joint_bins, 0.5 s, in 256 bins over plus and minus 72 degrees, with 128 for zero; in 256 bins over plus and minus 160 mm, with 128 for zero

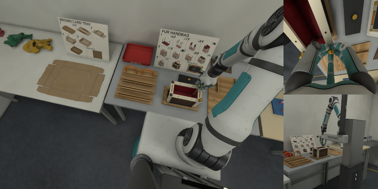R joints 13 33 121 0 25 57, 483 -97 154, -1 0 -100, 35 -94 0, 15, tips 0 -14 146, 13 -3 146, 9 13 146, -10 14 146, -15 -5 145. Torso joints 874. Base. Camera -1 201 938, 38 9 -92, 24 -97 0

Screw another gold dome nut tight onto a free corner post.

129 128 127 129 129 227 0 128 128 128 128 128 128 128 128 128 128 128 128 128 128 128 128 128 128 128
